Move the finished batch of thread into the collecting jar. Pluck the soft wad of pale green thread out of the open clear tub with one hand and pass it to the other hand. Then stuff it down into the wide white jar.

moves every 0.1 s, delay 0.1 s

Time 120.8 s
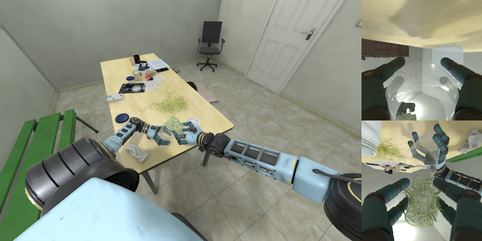C546 R498621347434541563435509425035t519474631i519525631m481527632r481474631e579566259 L480658363592536482519500598058t519538631i519464631m481460631r481540631e423607303

Rm500487497 L500499499t500501500
Lt500502500i500497500m500499500r500501500
Rm500487496r500511497 Lr500501500
Lt500503500i500497500m500498501r500502500
Lm500498500
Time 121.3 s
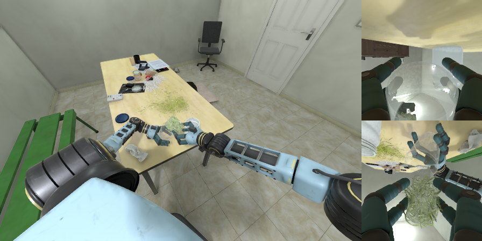C546 R497621347434541563435509425035t519474631i519525631m481526631r481474631e579566259 L480658363592536482519500598065t519540631i519459631m481458631r481542631e423607303

Rm500487496 Lt500503500i500497500m500497500r500503500
Lm500498500r500502500
Lt500503500i500497500m500498500r500503500
Rm500488497
Lt500503500i500496500m500497500r500503500
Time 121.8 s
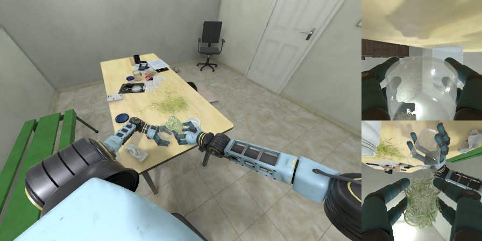C546 R498621347434541563435509425035t519474631i519525631m481525631r481474631e579566259 L480658363592536482519500598072t519544631i519456631m481456631r481545631e423607303

hold
Lt500502500
hold
hold
Rm500489497
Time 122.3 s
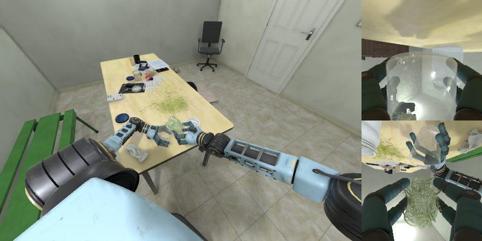C546 R498621347434541563435509425035t519474631i519525631m481525631r481474631e579566259 L480658363592536482519500598077t519547631i519453631m481453631r481547631e423607303

Rr500512497
hold
hold
hold
Rm500489498
